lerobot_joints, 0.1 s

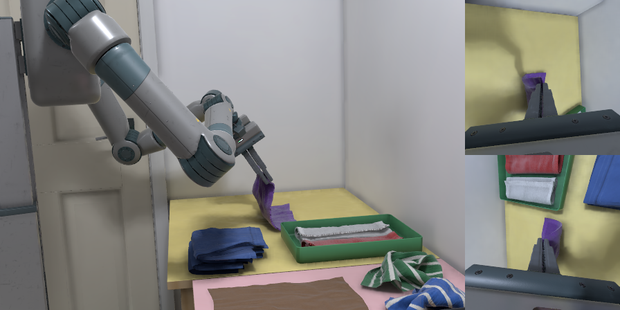R joints 35 23 -61 115 13 -95 -14, 587 -82 922, 54 0 -84, -82 22 -53, 3. L joints 20 13 -26 109 14 -90 -74, 641 127 921, 51 -14 -85, 82 -22 53, 4. Torso joints 866. Base. Camera -20 -1510 1267, 33 93 -17, 94 -34 -5
{"right_j1.pos": 34.6, "right_j2.pos": 23.4, "right_j3.pos": -60.9, "right_j4.pos": 115.3, "right_j5.pos": 12.6, "right_j6.pos": -95.1, "right_j7.pos": -13.5, "right_grip.pos": 2, "left_j1.pos": 20.5, "left_j2.pos": 12.9, "left_j3.pos": -26.0, "left_j4.pos": 109.1, "left_j5.pos": 13.6, "left_j6.pos": -90.0, "left_j7.pos": -73.9, "left_grip.pos": 3, "t1.pos": 866.0, "forward.pos": 0.0, "left.pos": 0.0, "turn_left.pos": 0.0}

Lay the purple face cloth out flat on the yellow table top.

{"right_j1.pos": 34.4, "right_j2.pos": 23.5, "right_j3.pos": -61.0, "right_j4.pos": 115.5, "right_j5.pos": 12.4, "right_j6.pos": -95.0, "right_j7.pos": -13.4, "right_grip.pos": 0, "left_j1.pos": 20.2, "left_j2.pos": 13.0, "left_j3.pos": -26.1, "left_j4.pos": 109.2, "left_j5.pos": 13.4, "left_j6.pos": -89.9, "left_j7.pos": -73.9, "left_grip.pos": 5, "t1.pos": 865.9, "forward.pos": 0.0, "left.pos": 0.1, "turn_left.pos": 0.0}
